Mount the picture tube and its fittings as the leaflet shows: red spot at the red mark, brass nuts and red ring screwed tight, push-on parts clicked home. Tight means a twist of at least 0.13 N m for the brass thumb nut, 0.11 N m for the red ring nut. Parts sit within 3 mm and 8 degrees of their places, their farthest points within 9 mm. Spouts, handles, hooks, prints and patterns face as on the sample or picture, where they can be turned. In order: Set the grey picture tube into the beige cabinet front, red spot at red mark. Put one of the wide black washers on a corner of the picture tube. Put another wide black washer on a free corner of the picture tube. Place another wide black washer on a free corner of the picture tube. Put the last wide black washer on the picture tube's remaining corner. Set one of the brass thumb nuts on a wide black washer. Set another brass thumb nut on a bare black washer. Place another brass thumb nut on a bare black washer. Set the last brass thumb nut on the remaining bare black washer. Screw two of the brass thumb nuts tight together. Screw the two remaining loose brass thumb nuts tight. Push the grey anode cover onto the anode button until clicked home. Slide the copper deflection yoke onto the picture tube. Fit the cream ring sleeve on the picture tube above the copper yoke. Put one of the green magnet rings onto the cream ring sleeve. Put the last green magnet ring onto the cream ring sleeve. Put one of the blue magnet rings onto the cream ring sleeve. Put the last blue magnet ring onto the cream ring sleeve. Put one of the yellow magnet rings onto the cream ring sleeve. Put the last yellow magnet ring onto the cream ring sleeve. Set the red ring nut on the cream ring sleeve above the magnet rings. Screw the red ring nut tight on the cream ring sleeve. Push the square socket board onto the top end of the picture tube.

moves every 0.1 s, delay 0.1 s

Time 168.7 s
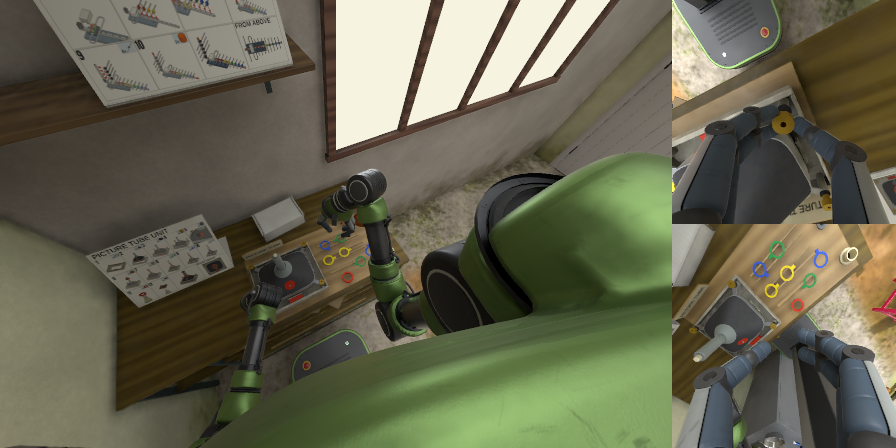C558 R503658341500600500598500482029t500476645i512522646m488523646e544657275 L431732295500600500400500507014t500517646i512485647m488487646e446657209

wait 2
L501500499
hold
L500501499
L500500499
L500500499
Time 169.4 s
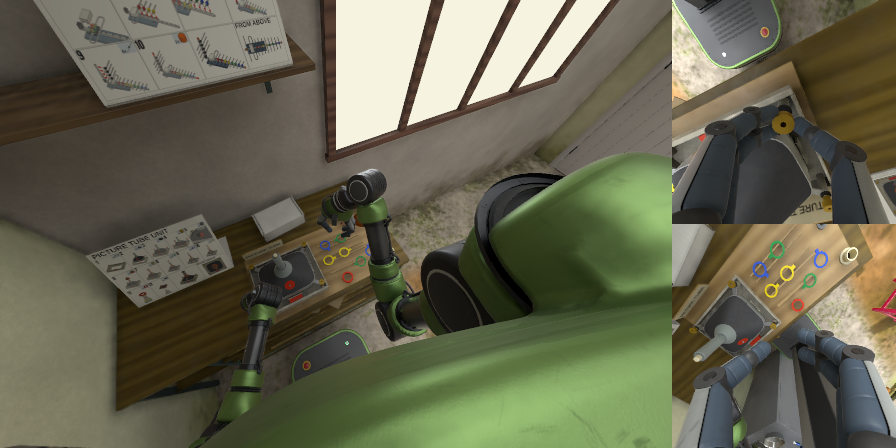C558 R503658341500600500598500482029t500476645i512522646m488523646e544657275 L431733295500600500400500507014t500517646i512485647m488487646e446657210

hold
hold
L500502499
L500504499
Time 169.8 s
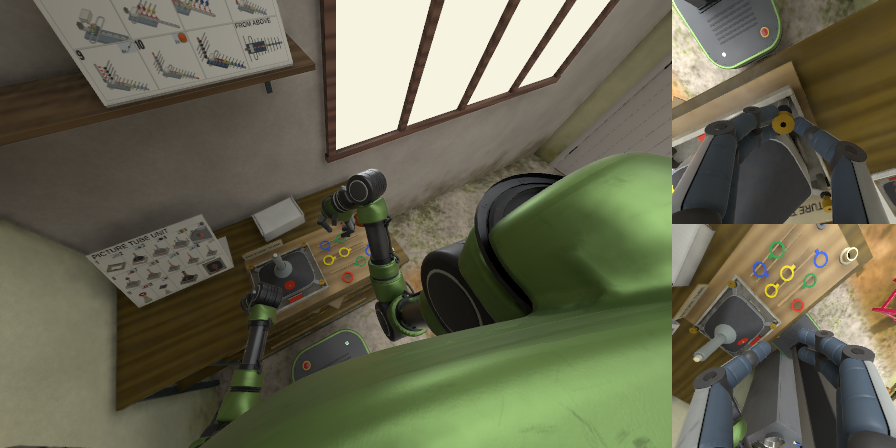C558 R503658341500600500598500482029t500476645i512522646m488523646e544657275 L431733295500600500400500507014t500517646i512485647m488487646e446657210

L500505499
L500505499
Lt500492497i500509496m500504499
hold
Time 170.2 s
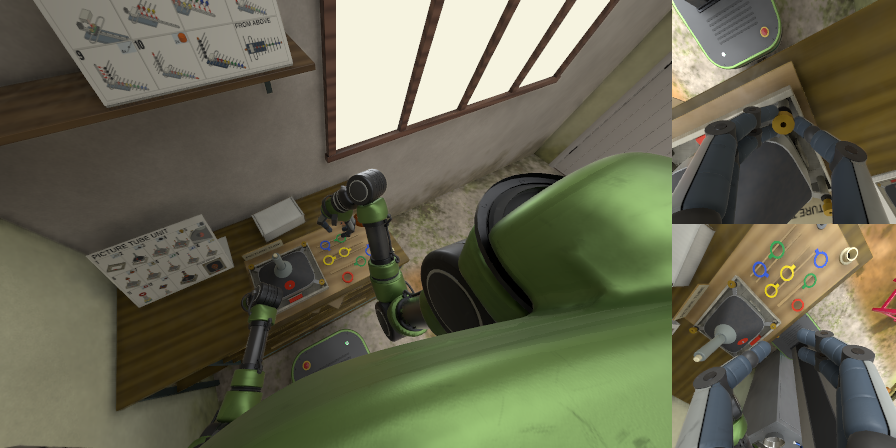C558 R503658341500600500598500482029t500476645i512522646m488523646e544657275 L431735295500600500400500507014t500517646i512485647m488487646e446657210

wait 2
Lt500493498i500507498
Lt500498499i500502499m500501499
Lt500501500i500499500m500499500
Lt500502500i500498500m500498500
Lt500503500i500497500m500497500
Lt500504500i500496500m500495500
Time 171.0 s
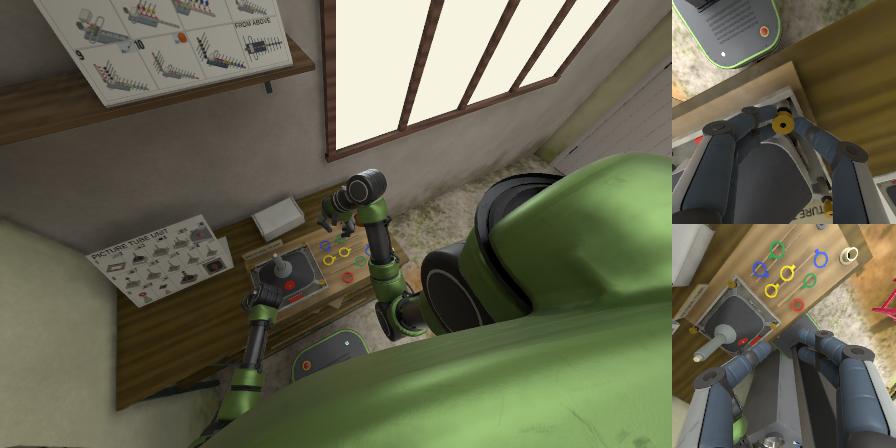C558 R503658341500600500598500482029t500476645i512522646m488523646e544657275 L431735295500600500400500507018t500519646i512483647m488485647e446657210

Lt500505500i500494500m500491500
Lm500493500
Lm500496500
Lm500499500
